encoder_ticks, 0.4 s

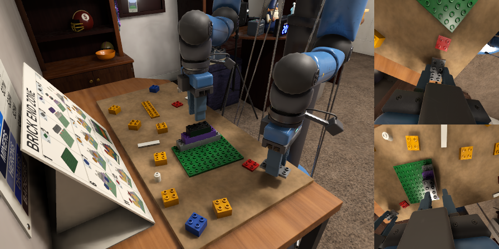R joints -40 25 80 0 -104 47, 466 108 110, 0 0 -100, -13 -99 0, 30. L joints 21 -3 106 0 -103 -91, 393 335 53, 0 0 -100, -94 -34 0, 31. Torso joints 740. Base. Camera 776 605 446, -41 -74 -54, -86 51 -4
1594,2329,2956,2048,862,2585,30,2283,2011,3259,2046,875,1014,31,740,0,0,2048

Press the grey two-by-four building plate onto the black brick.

1666,2191,3174,2049,777,2535,27,2190,2025,3305,2047,815,1288,0,740,0,0,2048
